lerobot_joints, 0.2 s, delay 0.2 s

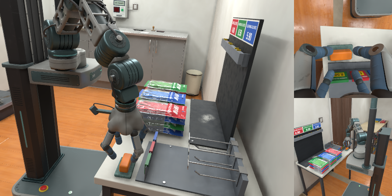R joints 76 -31 50 88 -9 47 -81, 425 -428 77, 1 14 -99, 74 67 10, 72, tips 0 -45 157, 45 0 158, 0 45 158, -45 0 158. Torso joints 574. Base. Camera 525 -979 489, -8 92 -38, 99 11 7
{"j1.pos": 75.8, "j2.pos": -30.9, "j3.pos": 49.6, "j4.pos": 87.9, "j5.pos": -8.9, "j6.pos": 47.5, "j7.pos": -80.9, "grip.pos": 45, "thumb_x.pos": 0.0, "thumb_y.pos": -45.2, "thumb_z.pos": 157.5, "index_x.pos": 45.3, "index_y.pos": 0.0, "index_z.pos": 157.6, "middle_x.pos": 0.0, "middle_y.pos": 45.3, "middle_z.pos": 157.6, "ring_x.pos": -45.4, "ring_y.pos": 0.0, "ring_z.pos": 157.6, "t1.pos": 573.7, "forward.pos": 0.0, "left.pos": 0.0, "turn_left.pos": 0.0}

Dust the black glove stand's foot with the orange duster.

{"j1.pos": 76.7, "j2.pos": -32.3, "j3.pos": 52.5, "j4.pos": 86.6, "j5.pos": -8.7, "j6.pos": 45.9, "j7.pos": -80.8, "grip.pos": 45, "thumb_x.pos": 0.0, "thumb_y.pos": -45.4, "thumb_z.pos": 157.5, "index_x.pos": 45.3, "index_y.pos": 0.0, "index_z.pos": 157.7, "middle_x.pos": 0.0, "middle_y.pos": 45.3, "middle_z.pos": 157.7, "ring_x.pos": -45.3, "ring_y.pos": 0.0, "ring_z.pos": 157.7, "t1.pos": 572.9, "forward.pos": 0.0, "left.pos": 0.0, "turn_left.pos": 0.0}
